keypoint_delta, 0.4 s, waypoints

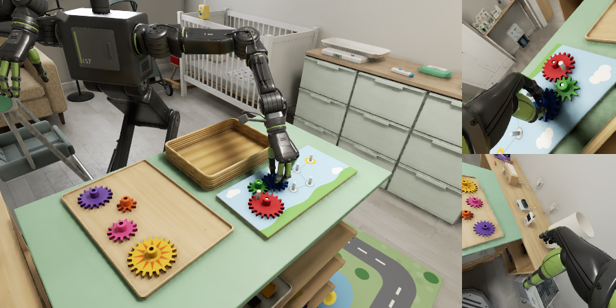R -538 321 786, 0 100 0, -18 0 -98, 96, tips 15 -12 123, 21 106 124, 4 106 125, -13 107 122, -28 104 102. L 166 560 731, -1 100 -1, -41 1 91, 18, tips 14 -29 124, 24 -62 125, 6 -62 125, -10 -43 56, -22 -42 51. Camera 605, 3 55 83, 100 -5 0

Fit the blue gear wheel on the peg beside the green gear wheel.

R500500500 L492458498485501536516500462t501520500i500478500m500478500r500501504l500502505
